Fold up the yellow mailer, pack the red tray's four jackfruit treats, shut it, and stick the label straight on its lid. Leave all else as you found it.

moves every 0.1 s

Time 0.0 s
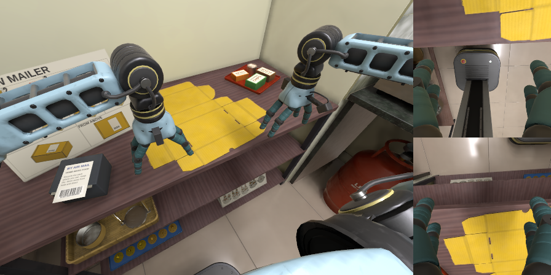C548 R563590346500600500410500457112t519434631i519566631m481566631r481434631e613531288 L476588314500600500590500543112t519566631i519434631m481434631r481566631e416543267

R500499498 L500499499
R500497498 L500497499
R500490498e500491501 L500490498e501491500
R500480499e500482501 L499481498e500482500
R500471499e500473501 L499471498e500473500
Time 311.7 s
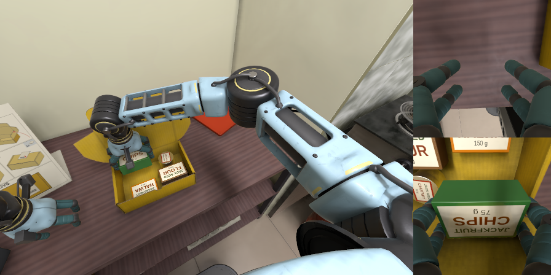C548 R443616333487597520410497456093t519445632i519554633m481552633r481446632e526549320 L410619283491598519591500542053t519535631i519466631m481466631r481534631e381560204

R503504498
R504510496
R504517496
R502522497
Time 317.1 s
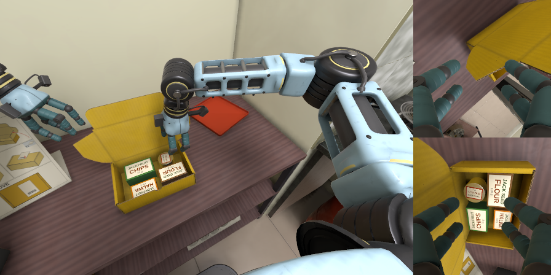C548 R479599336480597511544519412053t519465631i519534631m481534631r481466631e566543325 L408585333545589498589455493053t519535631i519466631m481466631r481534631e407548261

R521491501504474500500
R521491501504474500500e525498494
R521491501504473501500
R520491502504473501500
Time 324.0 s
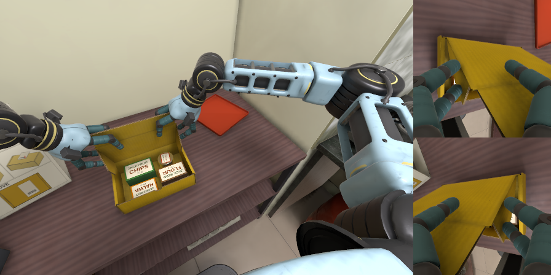C548 R476594342448586505582548530053t519465631i519534631m481535631r481464631e580548322 L435593322528585544575452546053t519535631i519466631m481466631r481535632e385559230

Rr500501500
R502501495503500501500 L503502495503500502500
R505505490508500504500 L505505489508499504500
R508510483514500507500r500501500 L508510482514499507500
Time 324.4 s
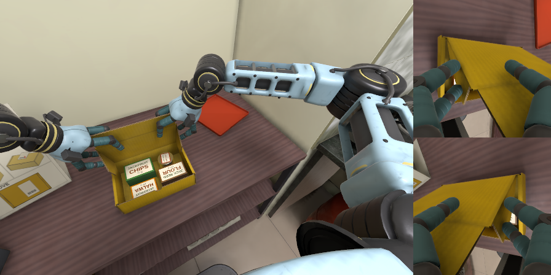C548 R477594341447585507582548531053t519465631i519534631m481534631r481465631e581549321 L435594321527585546575452545053t519535631i519466631m481466631r481535632e384559229

R511513479518500509500m500495500 L510513478519500509500
R512516476521500510500 L511516476521500510500m500503500
R512519476522500510500 L511519476522501510500
R511521477522500510500 L511520477522501510500
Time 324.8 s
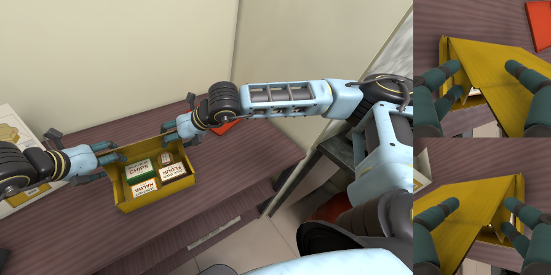C548 R480599335439576525577548541053t519465631i519534631m481533631r481465631e590552318 L438599315518575563580452535053t519535631i519466631m481466631r481535632e382562219

R510521479520499510500m500497500 L511520478521501509500m500502500
R507516483516499508500t500491500i500510500m500508501r500491500 L509516482516501507500t500509500i500490500m500492500r500509499
R505510488510499505500m500510500 L506510488510500504500m500490500
Rm500511500 L503505495505500502500m500490500
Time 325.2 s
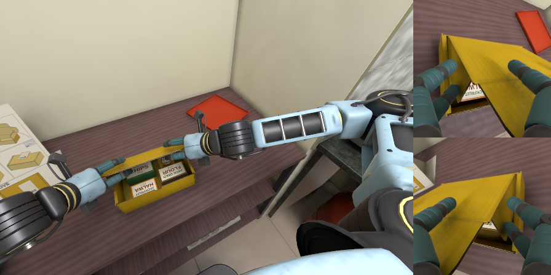C548 R482604330433564537572547551065t519459631i519540631m481539632r481460631e595558314 L440604310512563576585453525065t519541631i519460631m481460631r481540631e381566212

R501502498502500501500i500504500m500508500 Lm500493500r500504500
Rm500504500 L500501500m500497500
Rm500501500 Lm500499500
Lm500501500
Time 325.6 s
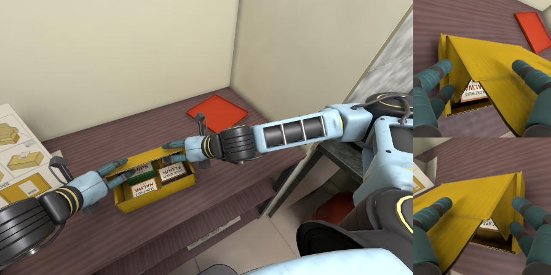C548 R483605330432563538572547551071t519456631i519544631m481545632r481457631e595558314 L440604310512562577585453524071t519544631i519456631m481455631r481544631e382567211

hold
hold
Lm500501500
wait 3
R500499499
R499499498e498497502 L500499500
Re498497502
hold
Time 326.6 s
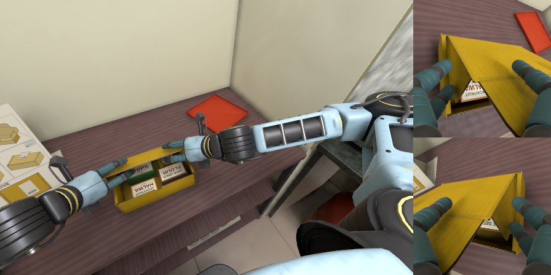C548 R482604330432563538572547551071t519456631i519544631m481545631r481457631e595558314 L440604310512562577585453524071t519544631i519456631m481456631r481544631e382567211

hold
hold
R506500502 L491499495
R510500504 L481498490
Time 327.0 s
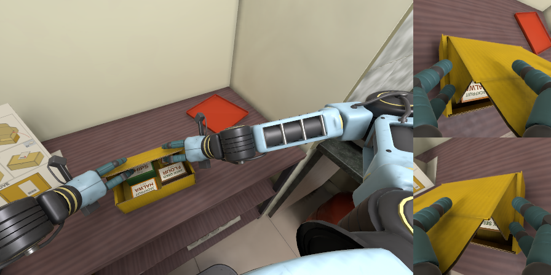C548 R483604330432563538572547551071t519456631i519544631m481545631r481457631e595557314 L439604309512562577585453524071t519544631i519456631m481456631r481544631e382566211

R514500506 L469497484
R515499505 L461496480
R511499503 L456497478
R507499502 L455498478
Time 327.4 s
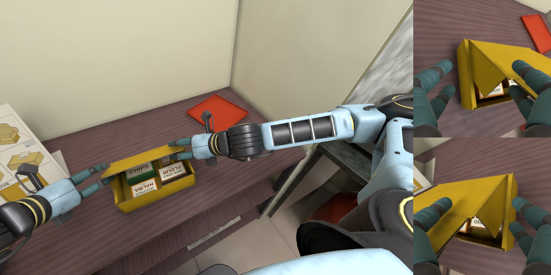C548 R487604332432562538572547551071t519456631i519544631m481545631r481457631e600557311 L427603304512562577585453524071t519544631i519456631m481456631r481544631e381561198

L458499480
R501500500 L465498484499500500500
L478493492494500500500
L492486501488501501500
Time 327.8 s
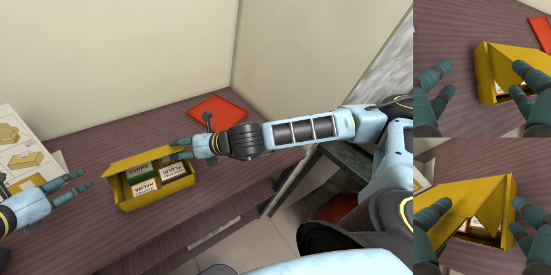C548 R487604332432563538572547551071t519456631i519544631m481545631r481457631e600557311 L416603299512564576585454526071t519544631i519456631m481456631r481544631e384555187

L503479509483502501500
L509475513479504501500
L511473514477504501500e491499556
L512472514476504501500e493496559
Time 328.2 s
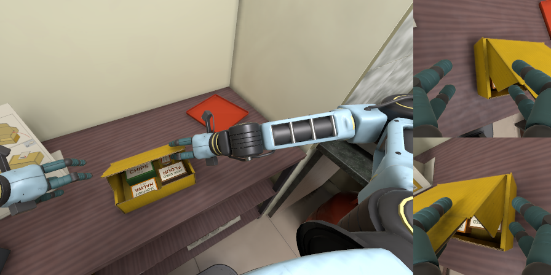C548 R487605332432563538572547551071t519456631i519544631m481545631r481457631e600557310 L418596303514580559586461532071t519544631i519456631m481456631r481544631e381557198

L512471513476504501500
L512471514476504501500
L513472514476504501500
L516475515477504501500
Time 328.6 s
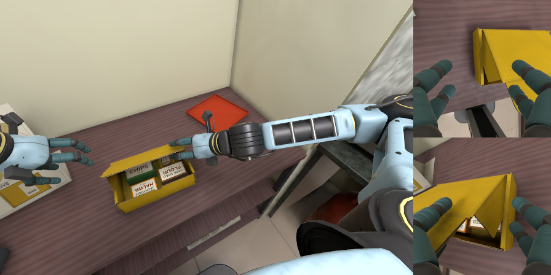C548 R487604332432563538572547551071t519456631i519544631m481545631r481457631e600557310 L421588306516591539588469537071t519544631i519456631m481456631r481544631e381554217

L527481518483503501500
L539486522489502501500
L550493525
L556497526
